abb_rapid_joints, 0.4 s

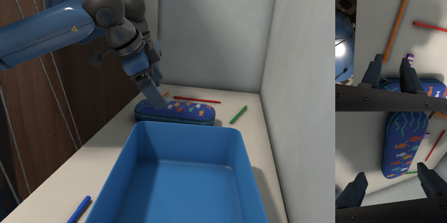R joints -8 -14 126 22 -82 4, 427 -87 114, 42 42 -80, -20 91 37, 94. L joints -27 -10 122 -13 -103 -73, 382 116 72, 24 13 -96, 97 -13 22, 35. Torso joints 654. Base. Camera 506 -757 317, -7 93 -36, 99 9 4
T_ROB_R: MoveAbsJ [-7.6,-14.1,126.4,21.6,-82.2,3.8], vmax, fine, tool0;
T_ROB_R: g_MoveTo 94.0;
T_ROB_L: MoveAbsJ [-27.3,-10.3,122.0,-13.2,-102.6,-73.4], vmax, fine, tool0;
T_ROB_L: g_MoveTo 35.2;
Set_torso [653.9];
Set_base [0.0,0.0,0.0];

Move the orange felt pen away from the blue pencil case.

T_ROB_L: MoveAbsJ [-29.3,-10.9,120.1,-13.9,-100.8,-80.2], vmax, fine, tool0;
Set_base [0.1,-0.1,0.0];
